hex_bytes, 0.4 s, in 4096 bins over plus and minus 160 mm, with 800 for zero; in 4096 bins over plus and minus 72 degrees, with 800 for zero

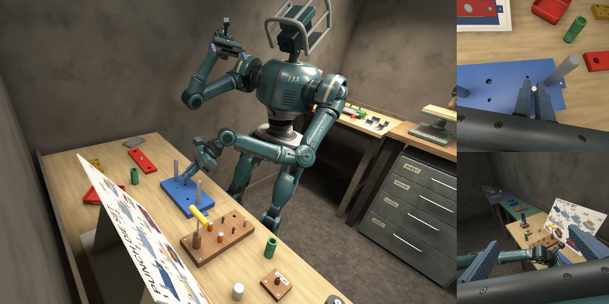R 21 136 934, 17 21 -96, -97 -14 -20, 110. L -96 529 704, -64 73 -25, -36 0 93, 8. Base. Camera 594, 6 50 86, 99 -11 0

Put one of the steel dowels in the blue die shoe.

8008008008008008000007B08088547F680080BFEF800800800
